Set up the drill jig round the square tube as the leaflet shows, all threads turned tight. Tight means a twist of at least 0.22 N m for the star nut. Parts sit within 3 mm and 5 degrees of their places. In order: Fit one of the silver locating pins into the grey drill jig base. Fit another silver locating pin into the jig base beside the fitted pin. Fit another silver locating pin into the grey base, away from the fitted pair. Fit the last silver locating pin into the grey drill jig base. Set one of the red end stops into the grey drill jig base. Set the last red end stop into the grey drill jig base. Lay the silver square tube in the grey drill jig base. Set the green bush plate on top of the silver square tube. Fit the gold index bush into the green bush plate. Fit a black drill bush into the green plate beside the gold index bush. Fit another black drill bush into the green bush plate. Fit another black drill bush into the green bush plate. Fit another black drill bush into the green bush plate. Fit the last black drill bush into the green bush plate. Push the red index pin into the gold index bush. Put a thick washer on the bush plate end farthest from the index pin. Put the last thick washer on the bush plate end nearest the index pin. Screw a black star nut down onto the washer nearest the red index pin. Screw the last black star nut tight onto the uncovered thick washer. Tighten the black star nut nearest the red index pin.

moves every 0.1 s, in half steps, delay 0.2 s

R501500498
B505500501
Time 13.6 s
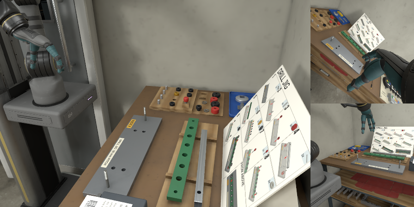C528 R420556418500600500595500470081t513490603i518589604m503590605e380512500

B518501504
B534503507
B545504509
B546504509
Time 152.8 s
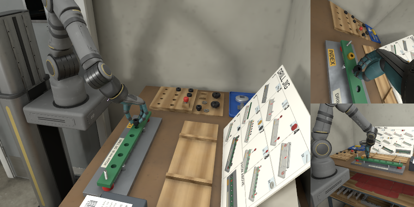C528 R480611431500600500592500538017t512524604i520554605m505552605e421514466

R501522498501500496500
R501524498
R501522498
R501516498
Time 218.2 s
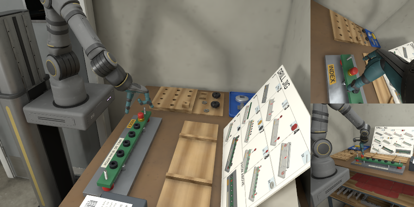C528 R483606443501600500592499538059t512490603i513585605m505537563e416512474

R580508535502518501500t500513488i500492488
R604510546502522501500t500511487i500492489
R622510555500526500500t501511491i501490494
R631512560500528500500t501509496i501494498
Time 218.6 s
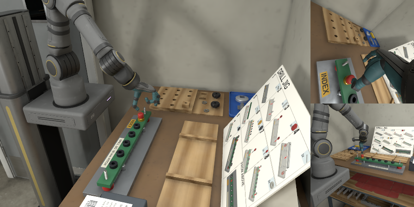C528 R491607446501600500595499533036t513506597i513572596m506537562e418512473

R636512564500530500500t500503499i501497498m500500499
R637512565501530498500t500502500i500498500m499500500
R637512565500530497500i500497499
R638514563500530497500t500507498i501492498m500500499
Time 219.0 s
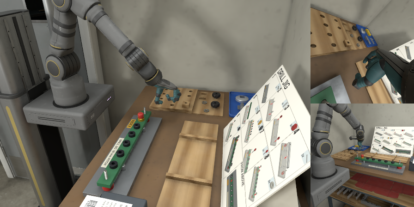C528 R511609455499600500598501518024t514514591i514564591m505537562e427515472

R638514563500530497500t500500499i500498500m501500500
R636518564498528499500t500501499i500499500
R630522562498528499500t501505499i501495499m500500499
R607532551498524499500t500501501i499502501m500500501
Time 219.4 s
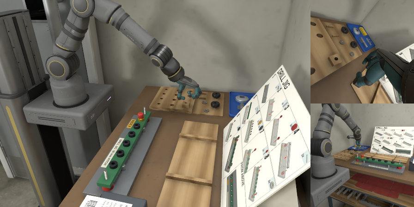C528 R532612465500600501600500502018t513517590i514559591m505537562e441521476

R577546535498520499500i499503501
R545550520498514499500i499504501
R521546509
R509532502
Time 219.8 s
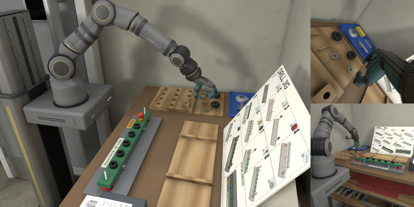C528 R548617473499600500599501490018t514519590i514560591m506537562e454531487

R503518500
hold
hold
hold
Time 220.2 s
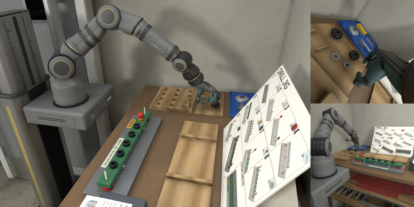C528 R550622474500600500599500487018t513518591i514561591m506537563e458535489

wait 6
R501496506500484500500
R501494511500468500500
R502490514501454498500
R502488517501448498500e499498443
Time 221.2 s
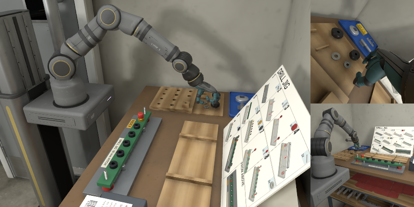C528 R550623474500600500599500489018t513518591i514561591m506537563e458535488

R504484518501446498500e501504447
R504484518501446498500
R504486518500446500500
R504490518500446500500
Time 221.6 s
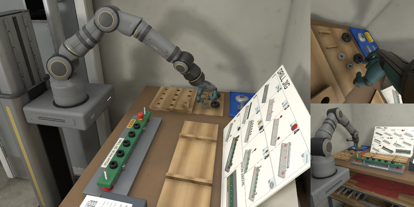C528 R550621477500600500599500514018t513518591i514561591m506537563e458535480

R504496518500450500500
R502504517502456501500
R501514511502470501500
R501520506
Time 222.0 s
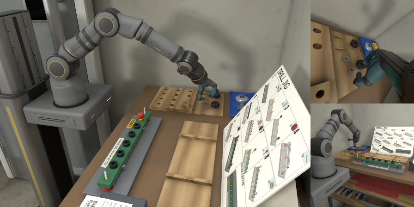C528 R551620480500600499591500542018t513518591i514561591m506537563e459537474

R499518502
hold
hold
hold
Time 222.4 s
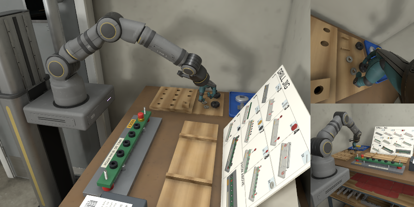C528 R551622481500600500584500554018t513518591i514561591m506537563e461541471

hold
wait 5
R501514498
R500526500
R500538500
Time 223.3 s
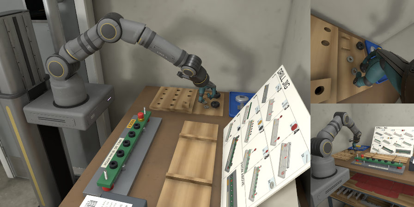C528 R551623481500600500584500554018t513518591i514561591m506537563e461541471

R498538499
R500536497
R500528497
hold
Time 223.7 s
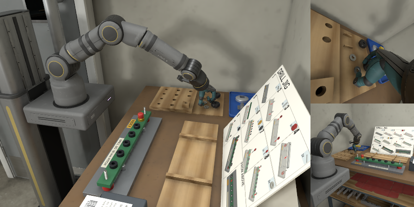C528 R551628481499600500584501554018t513518591i514561591m506537563e462543471

hold
hold
R498504499500500500500m499500500
hold
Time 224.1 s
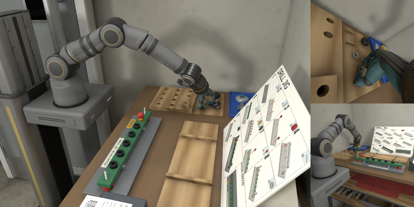C528 R551631481500600500584500554018t513518591i514561591m506537563e463545470

Ri500501501
Rt501503500i500498501
R500502500t501505500i500496501
hold
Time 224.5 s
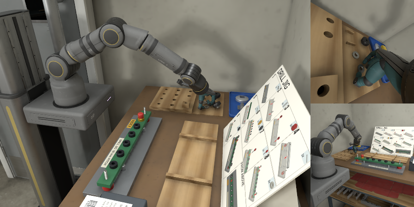C528 R551631481500600500584500554018t513518590i514561591m505537563e463545470

Ri500495500
Rt500502500i500495500m501500500
hold
Rt500502500i500496501
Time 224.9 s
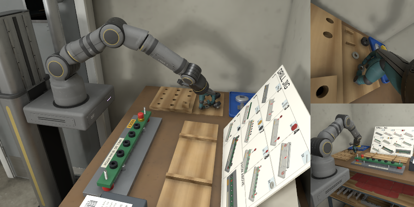C528 R552631481500600500584500554012t514522591i514557591m505537563e463545470

Rt500499500i500499500m500500499
Rt500501499i500498499m500500497
hold
Rt500504499i500496499m500500497
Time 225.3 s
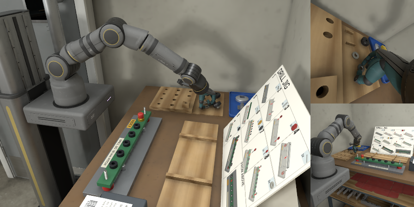C528 R552631481500600500584500554010t514523591i515555592m506537562e463545470

R498494499m500500497
R498486499
R498476499m500500497
R497468498500502500500t501504499i501496499
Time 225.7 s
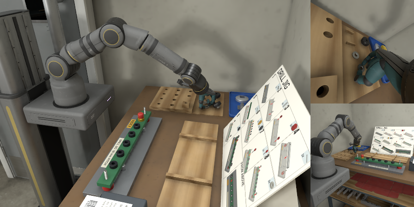C528 R551631481500600500584500554010t514523590i515554591m506537558e463545470

R490458487500506500500
R480450474500512500500m500501498
R460444448500518500500
R440444424500522500500
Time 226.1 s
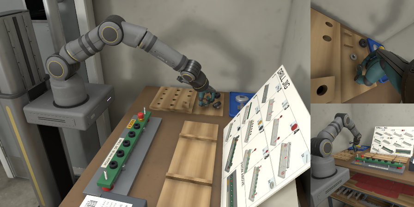C528 R551627481500600500585500553009t515523591i515553592m506537556e462542470

R425452405500526500500
R415462395500528500500
R410470388500530500500
R407476386502530501500
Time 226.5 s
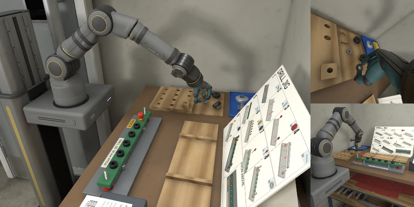C528 R543618471500600500590500543009t515524591i515553592m506538554e454533468

R407478386502530501500
R407480386500530503500
R407480386499530502500
R408480384499530502500e448472498
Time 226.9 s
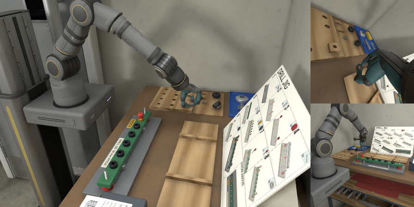C528 R529614454501600500596499528009t515524591i515553592m506538554e443525463

R408480384500530500500
R408480384500530500500
R408480384500530500500
R408480384500530500500
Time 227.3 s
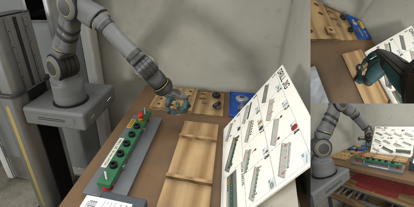C528 R515611436500600500599500512009t515524591i515553592m506538554e434520462

R410480385500530500500
R410480385499530502500
R410480385500530503500
R408480387500530503500
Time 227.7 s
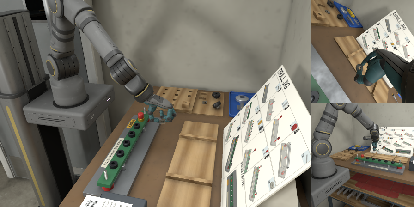C528 R501608418501600500600499496009t515524591i515553592m506538554e428518461

R407482386500530500500
R408482384500530500500
R408484384500530500500
R410484385500530500500
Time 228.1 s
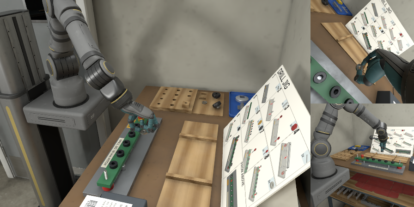C528 R486605400500600500598500480009t515524591i515553592m506538554e424518458

R411490389499528502500
R418498397499526502500
R437518422499522502500
R458536449500518500500
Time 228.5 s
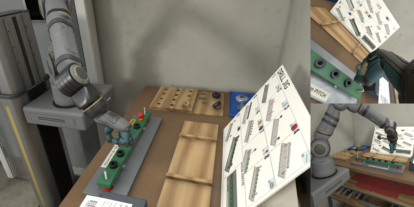C528 R472602382500600501593500464009t515524591i515553592m506538554e422520453

R480542474
R491538488
hold
R500512500
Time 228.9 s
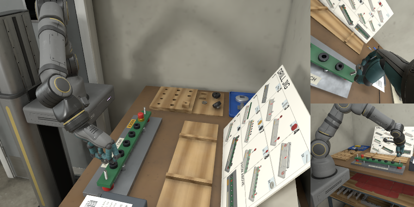C528 R464606372500600501589500455009t515524591i515553592m506538554e422523447

hold
hold
hold
hold
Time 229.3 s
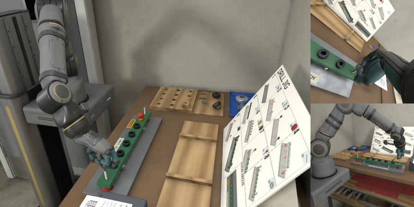C528 R464609371500600500589500454009t515524591i515553592m506538554e422524446

hold
hold
R502500501
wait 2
R501502498
R501502496
R499504494
R499504494
R501512496
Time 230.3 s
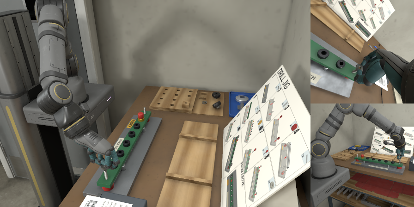C528 R464610371500600500589500454009t515524591i515553592m506538554e422524446

R500522497
R501534498
R500542500
R502540501
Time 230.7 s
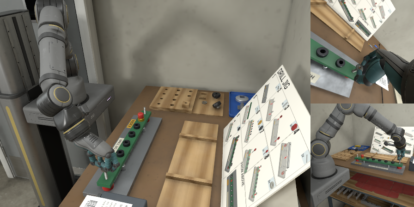C528 R463611370500600500589500454009t515524591i515553592m506538554e422525445

R502532501
R500520500
hold
hold
